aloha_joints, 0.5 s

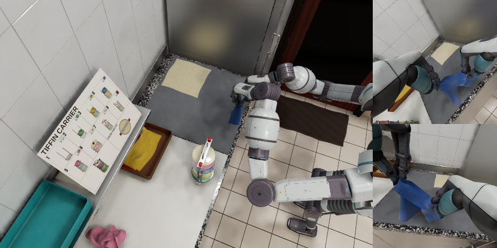R joints 52 33 -17 126 33 -86 54, 702 -160 149, 17 41 -90, 98 -18 11, 0, tips 21 51 154, 33 63 155, 6 64 155. L joints 92 24 -54 112 42 -96 46, 723 -46 240, 7 0 -100, -94 33 -7, 0, tips 21 -48 153, 31 -64 155, 6 -62 155. Torso joints 445. Base. Camera 629 892 1519, 20 -47 -86, -92 -39 0
[1.605, 0.416, -0.941, 1.960, 0.727, -1.679, 0.803, 0.00, 0.021, -0.048, 0.153, 0.031, -0.064, 0.155, 0.006, -0.062, 0.155, 0.912, 0.578, -0.293, 2.193, 0.568, -1.494, 0.946, 0.00, 0.021, 0.051, 0.154, 0.033, 0.063, 0.155, 0.006, 0.064, 0.155, 0.445, 0.000, 0.000, 0.000]

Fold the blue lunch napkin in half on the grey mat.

[1.616, 0.417, -0.928, 1.944, 0.727, -1.714, 0.833, 0.00, 0.024, -0.072, 0.144, 0.029, -0.046, 0.147, 0.007, -0.054, 0.150, 0.806, 0.458, -0.281, 2.205, 0.447, -1.405, 1.100, 0.00, 0.024, 0.077, 0.143, 0.029, 0.045, 0.147, 0.007, 0.057, 0.151, 0.445, 0.000, 0.000, 0.000]
